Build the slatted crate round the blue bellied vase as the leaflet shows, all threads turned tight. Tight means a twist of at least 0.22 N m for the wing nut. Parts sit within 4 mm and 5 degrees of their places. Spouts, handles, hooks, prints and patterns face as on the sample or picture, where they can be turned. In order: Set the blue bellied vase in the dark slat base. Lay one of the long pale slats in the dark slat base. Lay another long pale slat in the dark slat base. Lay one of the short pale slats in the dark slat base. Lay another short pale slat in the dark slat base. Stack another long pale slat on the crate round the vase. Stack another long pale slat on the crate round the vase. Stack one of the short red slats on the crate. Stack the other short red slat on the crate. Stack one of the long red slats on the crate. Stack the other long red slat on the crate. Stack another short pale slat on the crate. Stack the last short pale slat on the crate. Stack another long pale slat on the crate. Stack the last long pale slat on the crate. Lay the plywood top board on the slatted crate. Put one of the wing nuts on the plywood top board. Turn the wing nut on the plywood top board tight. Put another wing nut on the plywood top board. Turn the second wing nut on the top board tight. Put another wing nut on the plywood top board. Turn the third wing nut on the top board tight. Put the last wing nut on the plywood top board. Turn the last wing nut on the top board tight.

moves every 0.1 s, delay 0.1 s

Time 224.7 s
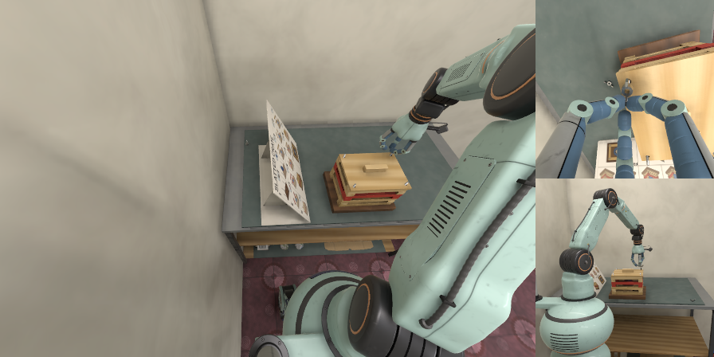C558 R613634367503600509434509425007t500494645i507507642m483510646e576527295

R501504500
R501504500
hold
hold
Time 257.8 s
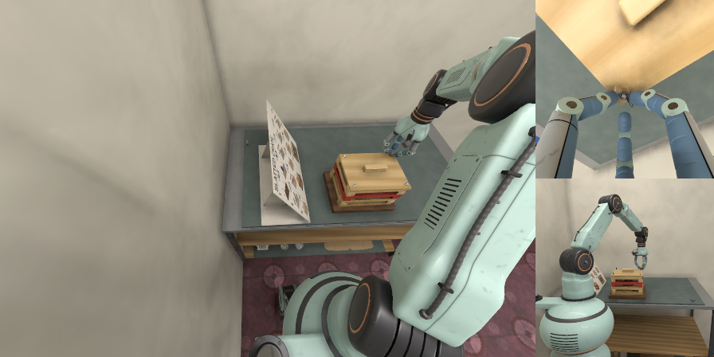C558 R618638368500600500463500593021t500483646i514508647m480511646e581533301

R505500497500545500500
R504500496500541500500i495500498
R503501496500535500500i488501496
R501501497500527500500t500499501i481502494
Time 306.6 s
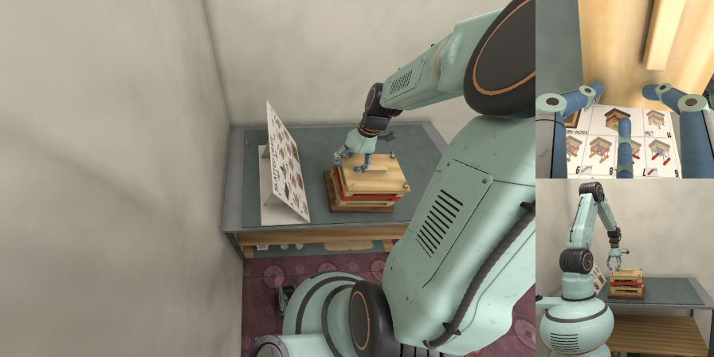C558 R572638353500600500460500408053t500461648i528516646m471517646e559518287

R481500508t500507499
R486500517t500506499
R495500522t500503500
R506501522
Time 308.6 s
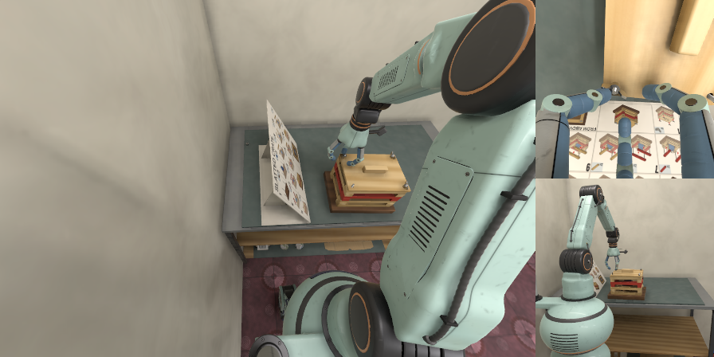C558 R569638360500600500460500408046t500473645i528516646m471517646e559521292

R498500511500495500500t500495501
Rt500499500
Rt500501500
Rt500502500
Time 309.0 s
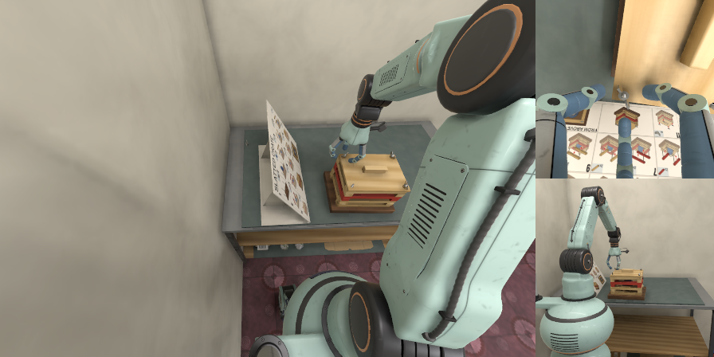C558 R570638363500600499466499406051t500465647i528516646m471517646e559523294

hold
Rt500517500i491495502m509495500
Rt500516500
Ri490494501
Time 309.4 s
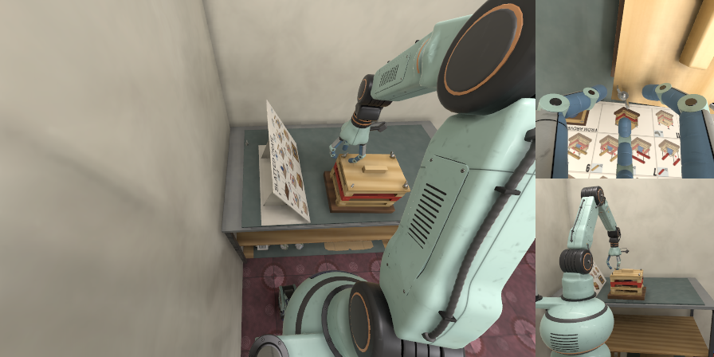C558 R570638363500600500466500406047t500469647i528516647m473516647e559523294

Ri490494499
Ri492496498
hold
hold
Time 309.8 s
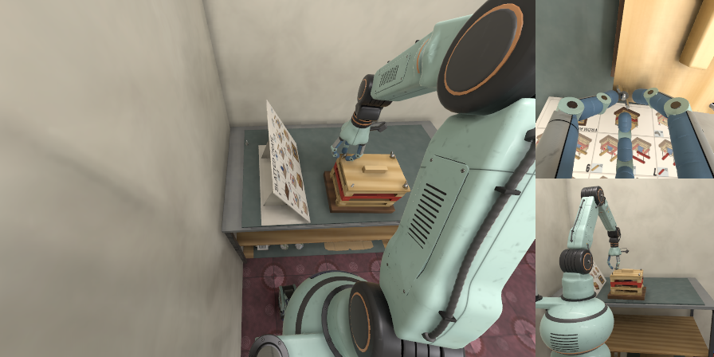C558 R570638363500600500466500406023t500483647i516509647m480512646e559523294

hold
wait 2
R500500502500522500500
R500500504500545500500
R500500504500552500500
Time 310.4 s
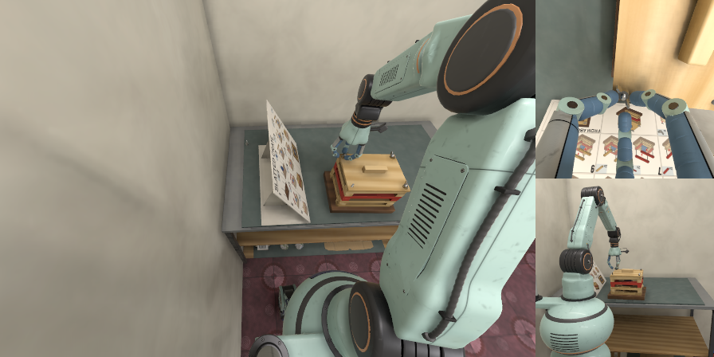C558 R570638363500600500453500412021t500483647i513508647m480511646e559523294

R501500503500553500500
R502500503500553500500
R503500503500554500500i499499500
R503500502500554500500t500501499
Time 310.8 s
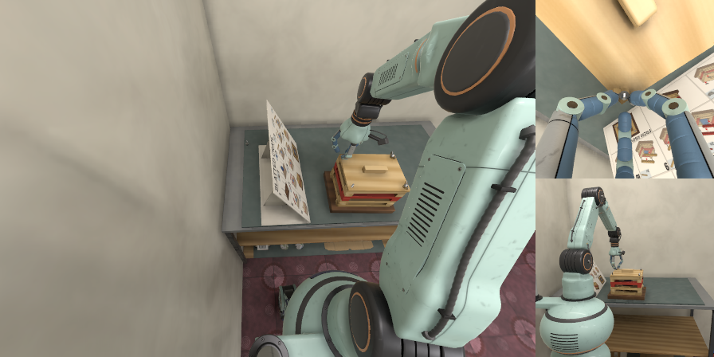C558 R570638365500600500404500472021t500482647i514508647m480511646e559524295

R503500501500553500500i498498500
R504501500500553500500i496498499
R504500500500554500500
R504500499500554500500i494499498
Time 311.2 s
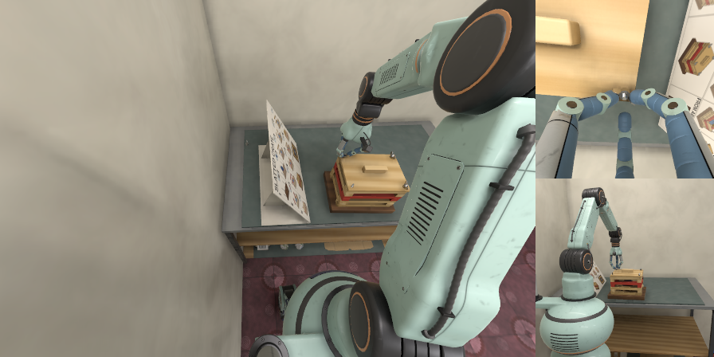C558 R572638366500600500414500550021t500483646i515507647m480511646e560524296

R504500498500554500500
R504500498500553500500
R503500498501553500500
R502500497501546500500t500499501i497501498
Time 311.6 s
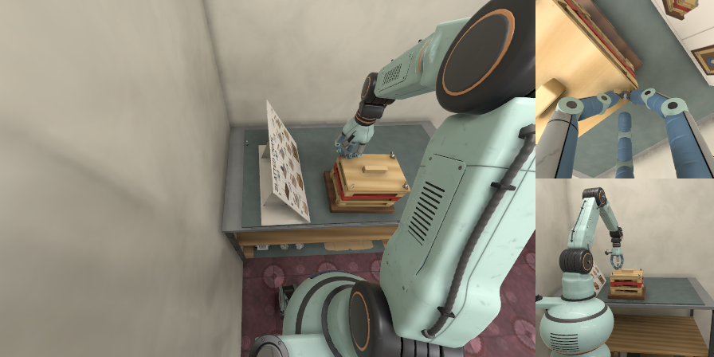C558 R573638365500600500478501598021t500483646i515507648m480511646e561524296

R502500497500539500500i495501497
R501500498500529500500t500499502i493502496
R501500499500521500500t500498502i488502495
R500500500500511500500i485502494
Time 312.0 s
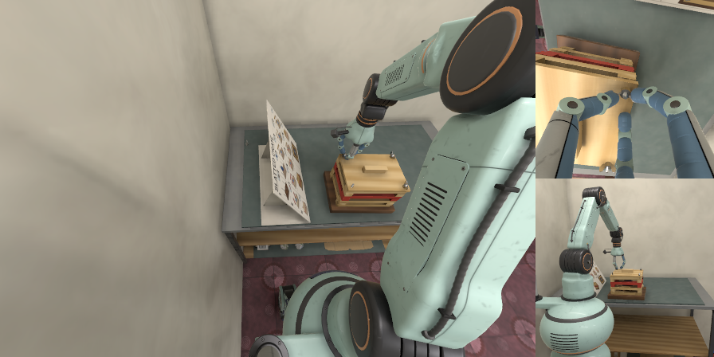C558 R574638364500600500536500593023t500483647i517507647m480511646e561523295

R500500500500504500500t500497501i481502493
hold
hold
R501499498500524500500
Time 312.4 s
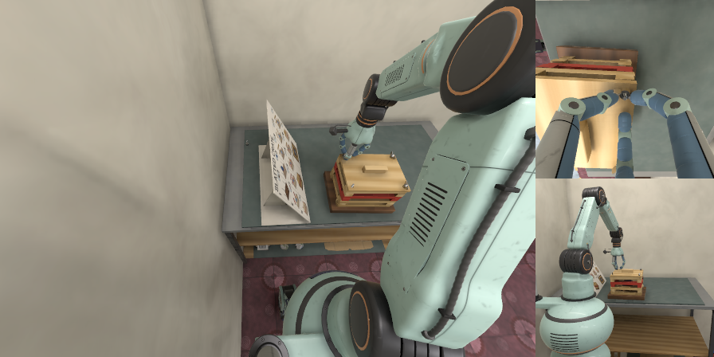C558 R574638364500600500545500589022t500482648i514508646m480511646e561523295

R502499495500547500500
R501500495501550500500
R500500495501542500500t500501498i498499500
R500499496500532501500i497499500
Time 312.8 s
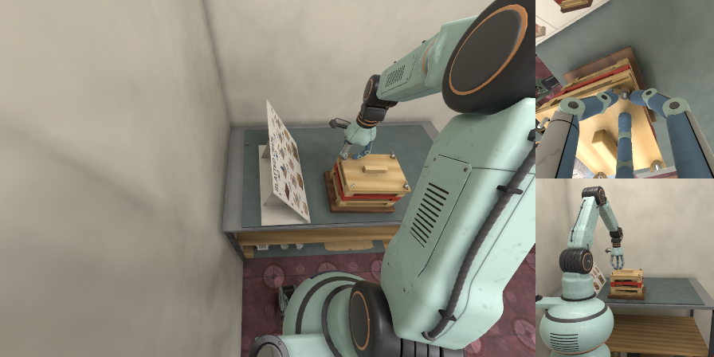C558 R574638363500600500583500555022t500482648i515508647m480512646e561523294

R500499497500522501500t500501497i494499499
R500500499500513500500i487501497
Rt500500499i479504494
Rt500498501
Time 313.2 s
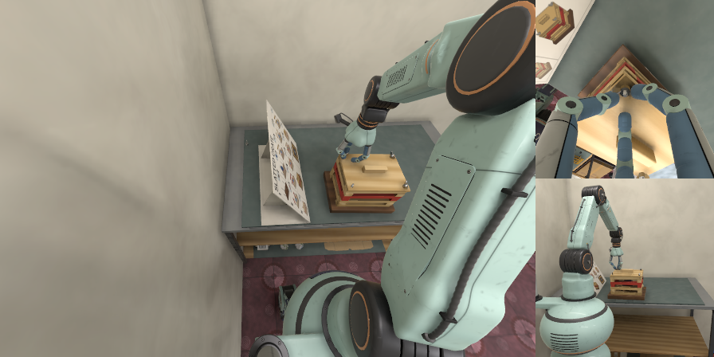C558 R574638362500600500597500523024t500484645i521505649m480512646e560522293

hold
R500501499499504500500
R499501498500523500500
R497501496500541500500
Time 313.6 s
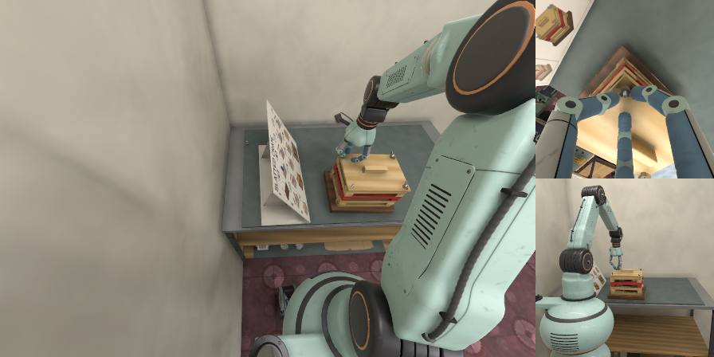C558 R574638362500600500598500521023t500484645i519506648m480512646e560522293

R496501496500543500500
R497501497499537501500t500498502
R497501497499530501500t500497504
R498501498500522500500t500496505
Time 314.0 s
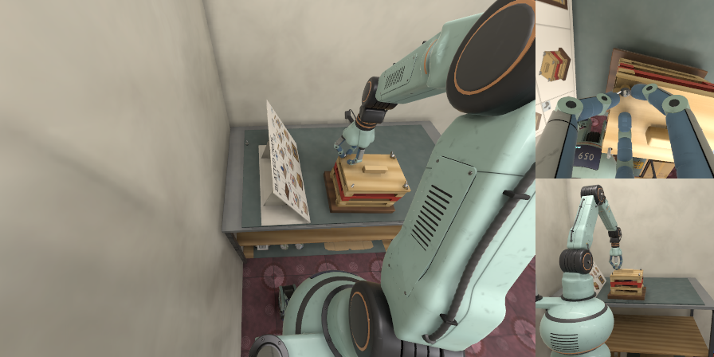C558 R572638360500600500594500465024t500484645i522505649m480512646e560521292

R499501499500512500500t500494505
R500502499t500492504
R501503499499502500500t500490502
hold
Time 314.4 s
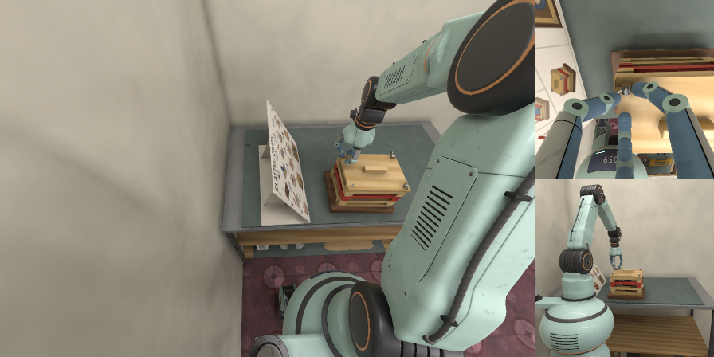C558 R571637360500600501585501448025t500485648i524505650m480512646e560521292

R500503499499505500500
R498502500499519500500
R496502501500532500500
R496502501500525500500
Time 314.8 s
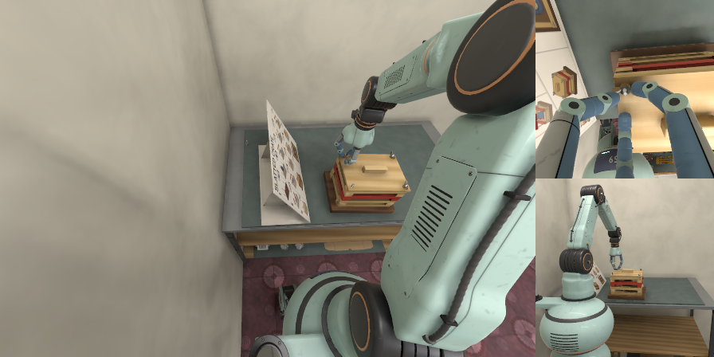C558 R571637360500600500579500439026t500484647i524504649m480512646e559521292

R498502501499510500500
hold
R500502500500502500500
hold
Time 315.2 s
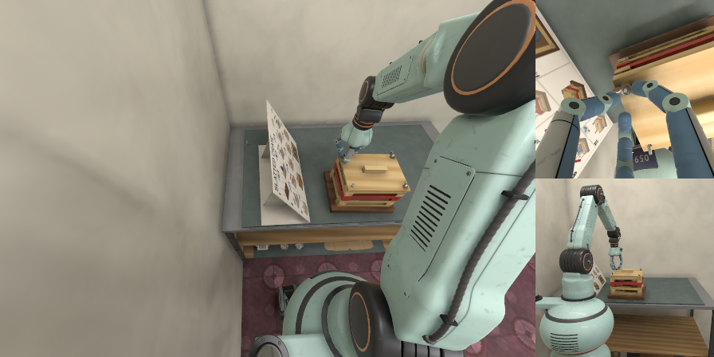C558 R570637361500600500565500424026t500485646i525504650m480512646e559521293

hold
R498502501500516500500
R497502502500528500500
R498502501499521500500
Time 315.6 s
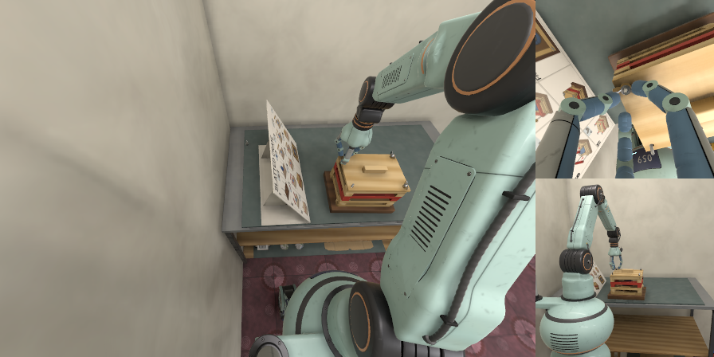C558 R570637361500600500558500418026t500485646i526503650m480512646e559521292

R500502501499509500500
hold
Rt500496501
R501502501500499500500i480502495
